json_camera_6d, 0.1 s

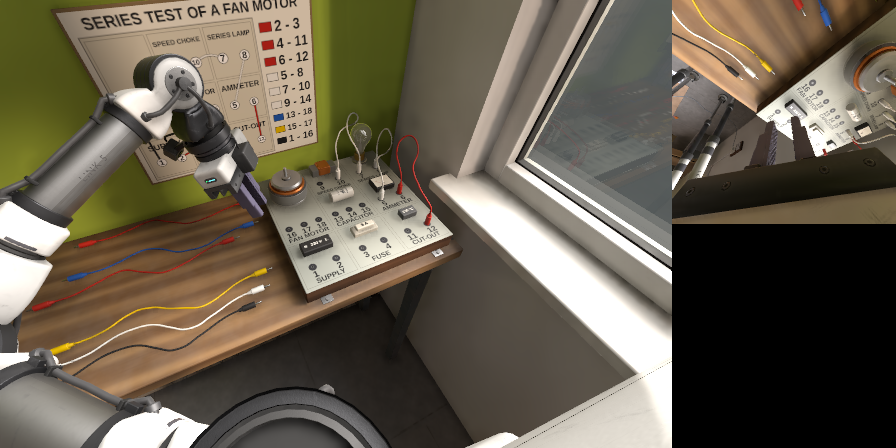R -141 -34 543, 32 65 69, 4 -74 67, 21. Base. Camera 567, 0 -68 -74
{"arm": {"position": [-0.141, -0.034, 0.543], "rotation": [-0.946, 0.188, 0.264, 0.041, -0.738, 0.673], "gripper": 0.021}, "base": [0.000, 0.000, 0.000]}

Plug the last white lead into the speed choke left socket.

{"arm": {"position": [-0.180, 0.013, 0.530], "rotation": [-0.899, 0.332, 0.285, -0.055, -0.731, 0.680], "gripper": 0.021}, "base": [0.000, 0.000, 0.000]}
